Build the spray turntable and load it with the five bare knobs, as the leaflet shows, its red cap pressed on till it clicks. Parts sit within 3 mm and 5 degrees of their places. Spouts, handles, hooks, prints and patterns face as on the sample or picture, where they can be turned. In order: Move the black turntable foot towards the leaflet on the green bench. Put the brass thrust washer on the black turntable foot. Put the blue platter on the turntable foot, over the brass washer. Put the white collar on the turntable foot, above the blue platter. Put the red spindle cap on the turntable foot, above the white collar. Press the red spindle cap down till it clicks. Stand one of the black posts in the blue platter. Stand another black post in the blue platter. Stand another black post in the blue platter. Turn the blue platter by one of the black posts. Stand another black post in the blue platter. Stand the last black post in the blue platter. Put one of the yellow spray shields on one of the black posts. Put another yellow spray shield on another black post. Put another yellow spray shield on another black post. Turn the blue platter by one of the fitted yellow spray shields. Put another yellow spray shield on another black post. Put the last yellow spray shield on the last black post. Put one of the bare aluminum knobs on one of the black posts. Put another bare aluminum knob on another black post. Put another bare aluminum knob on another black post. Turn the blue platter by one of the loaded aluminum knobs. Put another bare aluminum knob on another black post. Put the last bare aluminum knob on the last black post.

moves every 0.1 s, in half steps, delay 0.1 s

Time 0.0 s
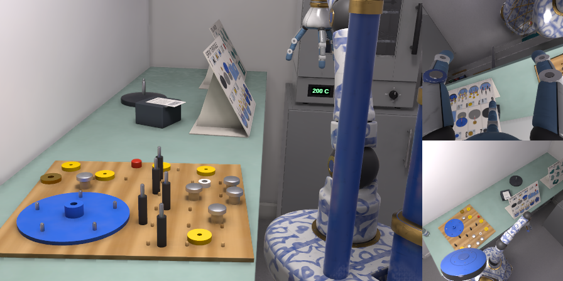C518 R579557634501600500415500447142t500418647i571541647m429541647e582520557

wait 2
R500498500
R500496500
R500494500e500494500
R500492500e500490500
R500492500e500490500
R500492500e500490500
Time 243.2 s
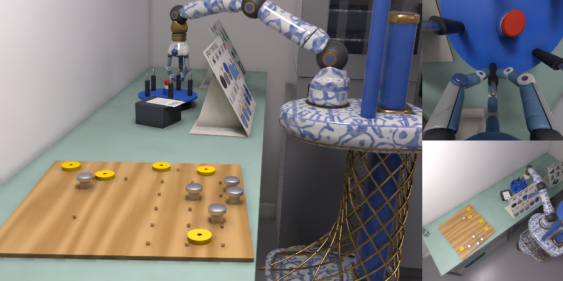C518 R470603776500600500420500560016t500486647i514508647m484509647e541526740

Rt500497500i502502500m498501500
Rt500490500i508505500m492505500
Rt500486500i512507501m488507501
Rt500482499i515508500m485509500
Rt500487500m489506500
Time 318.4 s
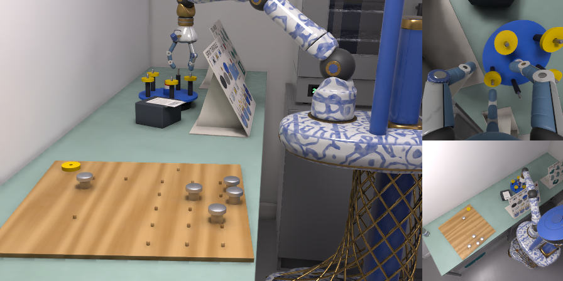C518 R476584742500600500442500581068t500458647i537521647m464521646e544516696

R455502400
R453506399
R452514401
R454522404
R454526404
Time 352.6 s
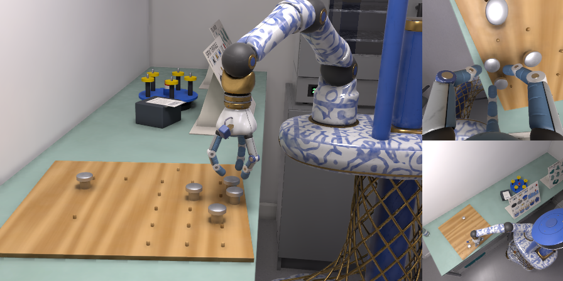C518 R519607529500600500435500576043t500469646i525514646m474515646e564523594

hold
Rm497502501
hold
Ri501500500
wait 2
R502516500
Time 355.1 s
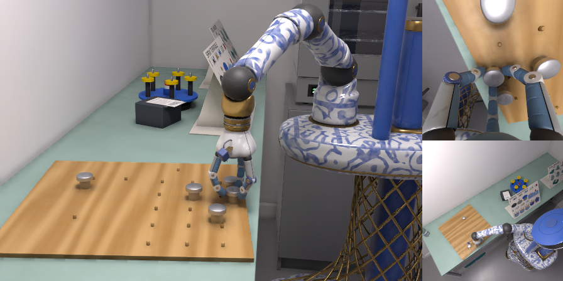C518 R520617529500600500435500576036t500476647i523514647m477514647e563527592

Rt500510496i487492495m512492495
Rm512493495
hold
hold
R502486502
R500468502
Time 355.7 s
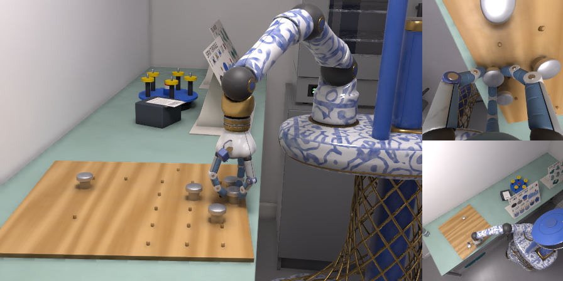C518 R520617529500600500435500576033t500477646i522513647m478513646e563526593

R499448506
R494434517502502500500
R481440549
R470454581500502500500
R464468599
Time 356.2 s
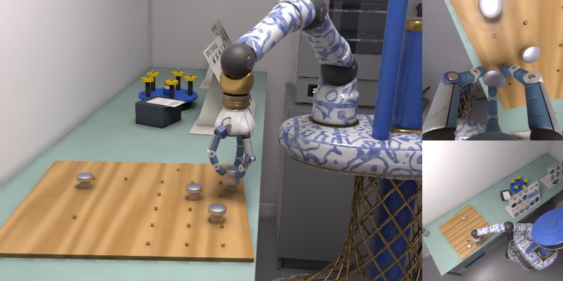C518 R518604534500600500436499577033t500477646i522513647m478513646e564519597

R462478600500502500500
R462482600
R461482604502502498500
R461482604502502498500
R459484602502502500500
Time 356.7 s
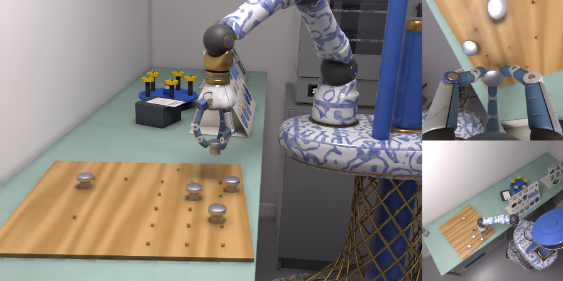C518 R507598562500600500437500578033t500477646i522513647m478513646e563505613

R461484602
R461482602500502500500
R461482602
R461482602502502500500
R461482602502502500500
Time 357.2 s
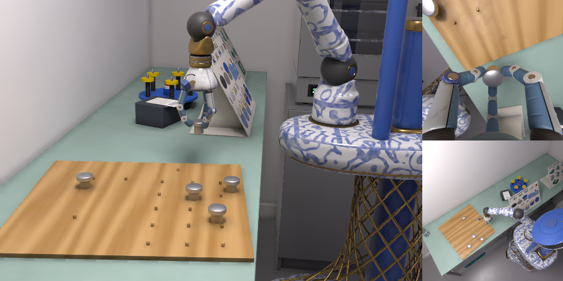C518 R495593593500600499438500579033t500477646i522513647m478513646e562498629

R461482602
R461482602500502500500
R461484602502504500500
R461484602
R461482602
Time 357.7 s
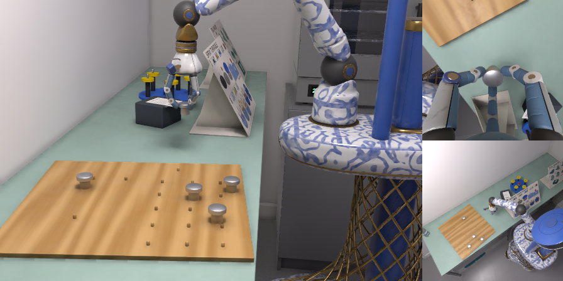C518 R485589619500600500440500580033t500477646i522513647m478513646e559497637

R461482604500502500500i488492494m512495495
R461482602
R459482602502502500500
R461484602
R471484604500502500500
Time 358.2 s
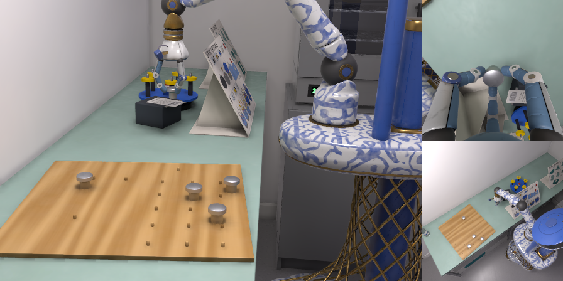C518 R474584647500600500441500581033t500477646i522513646m478513646e552500647

R483482607
R495482607502502502500
R503484609502502502500
R509484608500502500500m511494496
R509484608500502500500
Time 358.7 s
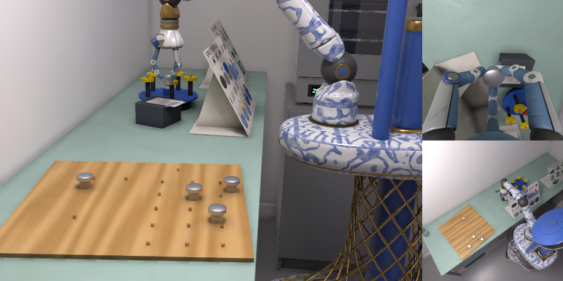C518 R469579677500600500443500582033t500477646i522513646m478513646e548503658

R507484610502502500500
R507482610502502500500
R509484610
R509484608502502500500
R507484606502504500500
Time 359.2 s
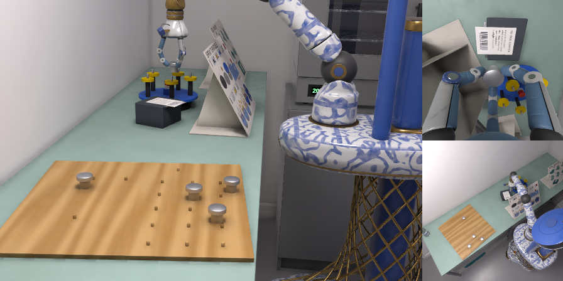C518 R471575707500600500444500583033t500477647i522513646m478513646e545508672

R507484600
R506488583
R503492560
R501494531
R500498508i487494494m510493496
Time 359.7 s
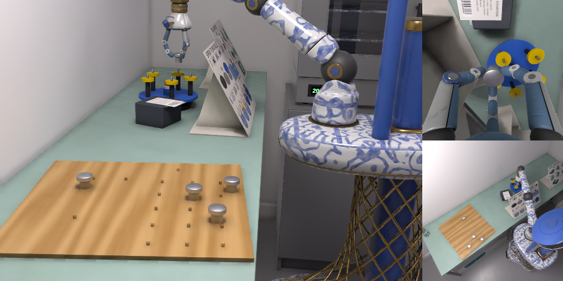C518 R473571731500600500446500584033t500477647i522513646m478513646e541520688

hold
hold
B500499500
Ri489493495m512495495 B500492500
B500480500
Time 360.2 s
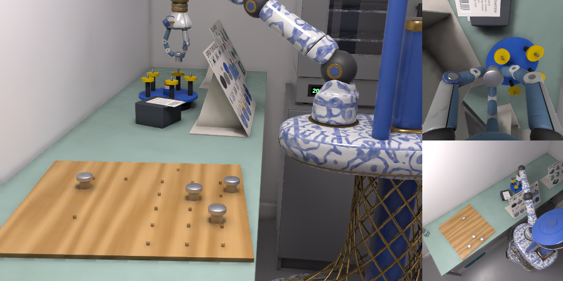C518 R473571733500600501446499584033t500477647i521513646m477512646e540521689

B500470500
B500467499
B500474499
B500487500
hold
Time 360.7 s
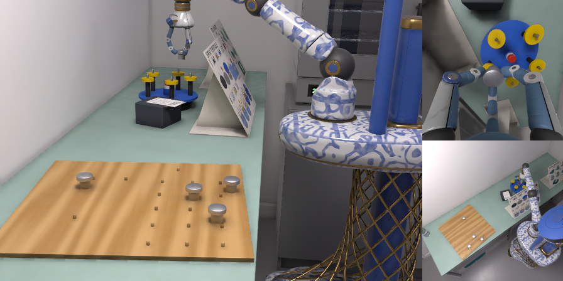C518 R475571748500600500446500584033t500477646i522513646m478513646e542521703

hold
hold
hold
hold
hold
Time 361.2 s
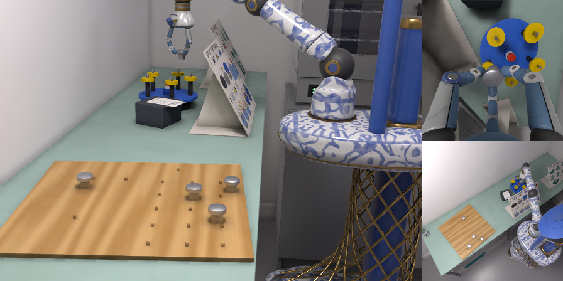C518 R475571747500600501446499584033t500477646i522513646m478513646e542521703

R515506514
R532516530
R539530535
R536542532498500500500
R520538521
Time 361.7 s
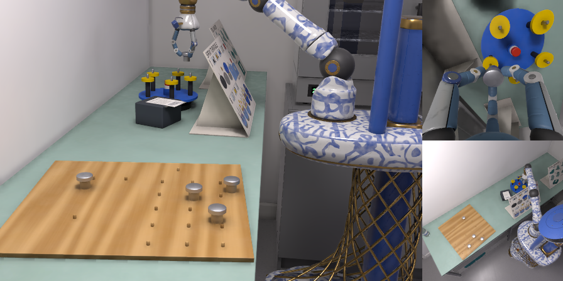C518 R480575752500600500446499584033t500477646i522513646m478513646e545518704

R507530508
R500518498
R500508498
hold
R500500500
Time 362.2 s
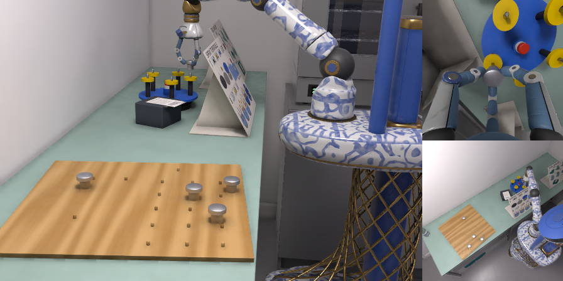C518 R483582755500600500446500584033t500477646i522513646m478513646e546517704

hold
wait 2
R500504500
R498510498
R498514498
R500514498
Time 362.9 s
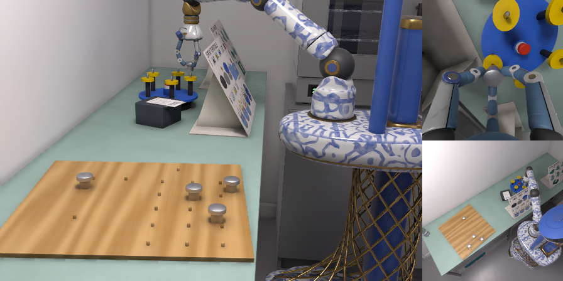C518 R483584755500600500446500584033t500477646i522513646m478513646e546517704

R502514500
R500514500
R500510500
hold
hold
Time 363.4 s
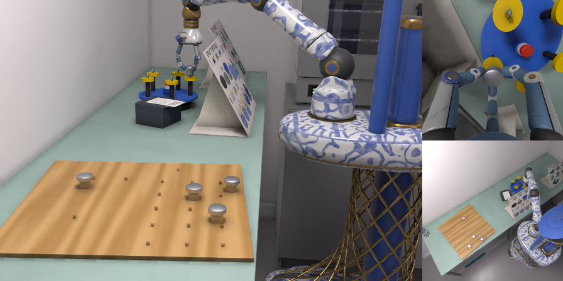C518 R483587755500600500446500584033t500477646i522513646m478513646e546517704

Ri489492494m512495495
hold
hold
R500510500
R500518500
R500512500
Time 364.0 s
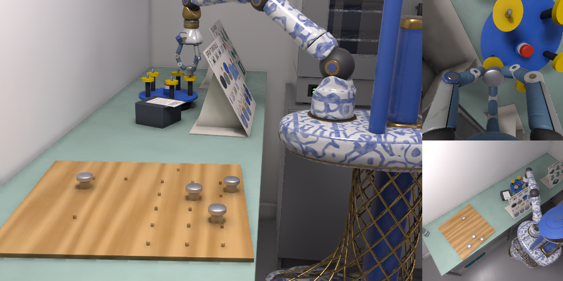C518 R483588755500600500446500584033t500477646i523512646m478514646e546517704

R500504498
Ri487493495m510493496
R500500500
hold
hold
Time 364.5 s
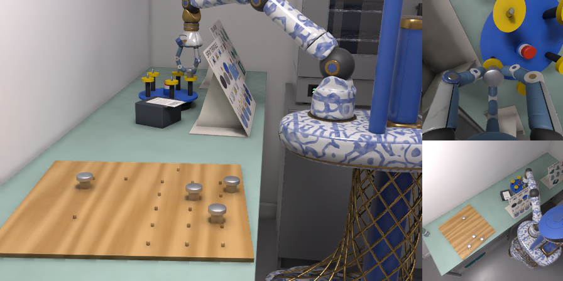C518 R483590755500600500446500584033t500477646i522513646m478513646e546518704

hold
Rt500505498i494497498m506497498
Rt500499500i500499500m501500500
Ri501500500m499500500
Rt500498500i501501500m498501500
Rt500498500i501501500m498501500
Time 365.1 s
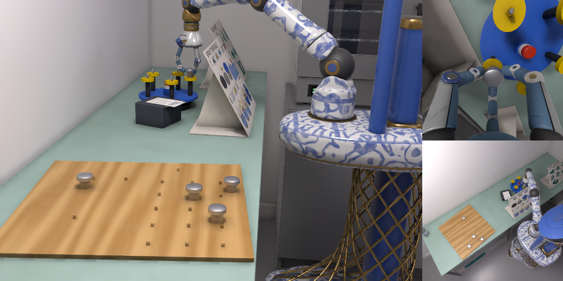C518 R483590755500600500446500584036t500475647i524513646m477514646e546518704

Rt500497500i502501500m498501500
Rt500494500i504502500m496502500
R500500500i503502500
Rt500497500m498501500
hold
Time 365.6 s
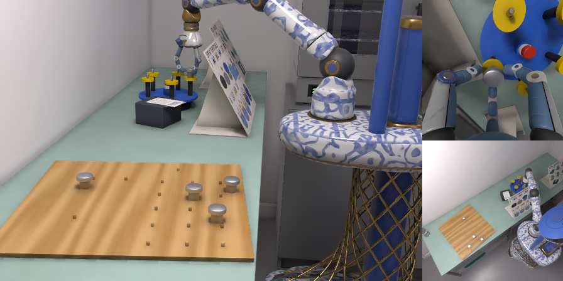C518 R483590755500600500446500584045t500469647i527515646m473516646e546518704

R500492500
R500478500
R497462493
R493448484500498500500
R482454459
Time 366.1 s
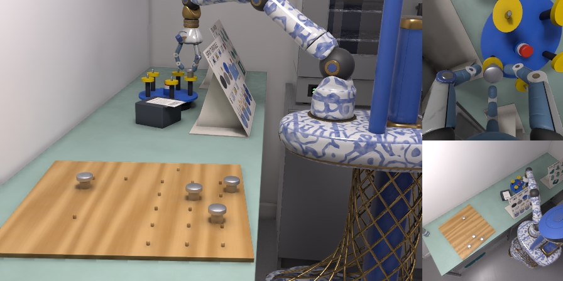C518 R482586754500600500446500584047t500469647i527516646m473516646e546517704

R469474428500496500500
R466494403
R472504394500496500500
R480510393500494500500
R483512392500494500500
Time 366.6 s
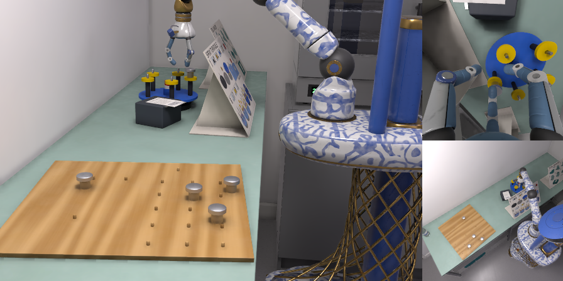C518 R475580731500600500442500582047t500469647i527516646m473516646e546510690

R483512392500496500500
R485512392498496500500
R487512393498494500500
R485512392
R485512392500496500500
